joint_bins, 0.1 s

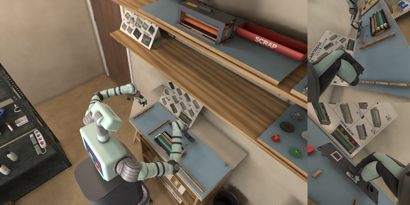R joints 56 29 -34 85 55 -97 73, 621 -131 89, 1 0 -100, 100 -1 1, 7, tips 13 29 104, 17 48 105, 3 48 105. L joints 44 66 -26 103 112 -81 4, 506 258 150, 0 0 -100, -57 82 0, 0, tips 18 -37 68, 14 -40 105, 5 -36 63. Torso joints 247. Base. Camera -93 -685 1418, 40 53 -74, 78 -63 -3

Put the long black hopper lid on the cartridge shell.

120 130 129 148 132 113 141 0 128 128 128 128 128 128 128 128 128 128 128 128 128 128 128 128 0 128 128 128 128 128 128 128 128 128 128 128 128 128
